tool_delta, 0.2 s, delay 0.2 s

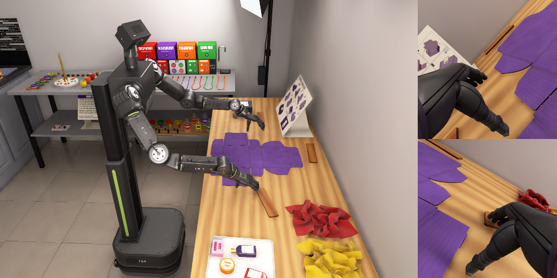R 157 1012 1250, 13 96 25, 99 -10 -13, 81, tips 13 -10 103, 18 89 104, 3 90 105, -11 90 102, -24 88 86. L 262 981 1770, 22 97 -6, -94 22 27, 81, tips 13 10 103, 18 -89 104, 3 -90 105, -11 -90 102, -24 -88 86. Base. Camera 1037, -2 51 86, 100 3 0

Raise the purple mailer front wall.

R574559500491477471500t500500500i500500500r500500500 L500500500 B500500500
